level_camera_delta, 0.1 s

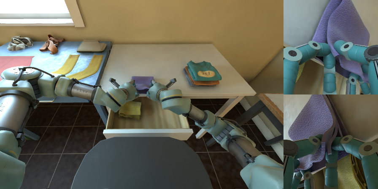R 56 465 445, -24 57 79, 16 82 -55, 4, tips 0 -14 146, 6 4 144, -6 5 144. L -45 464 446, 25 57 78, 17 -82 55, 3, tips 0 14 145, 6 -5 143, -5 -5 142. Base. Head 0 49. Camera 1296, 0 75 66, 100 0 0

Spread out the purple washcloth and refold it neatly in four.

R500504500500500500496t500513494i490493494m510492493 L500503500500500500497t500491495i491506494m507506495 B500500500 E499500
